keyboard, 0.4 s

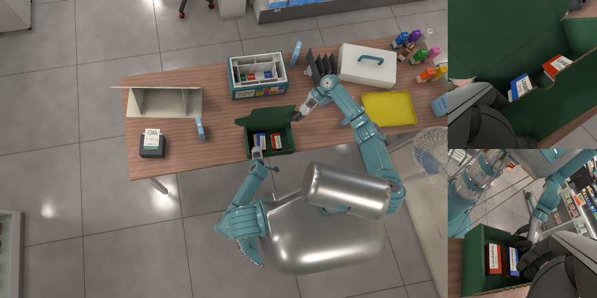R 373 1308 588, -19 97 15, -64 -1 -77, 48, tips 15 15 125, 21 78 126, 4 79 125. L 191 1480 420, 16 98 11, 18 8 -98, 0, tips 15 -37 124, 22 -49 125, 4 -50 124. Base. Camera 2278, 0 96 30, 100 0 0

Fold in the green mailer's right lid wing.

R> a4 f7 s4 i2 e15 j1 x1
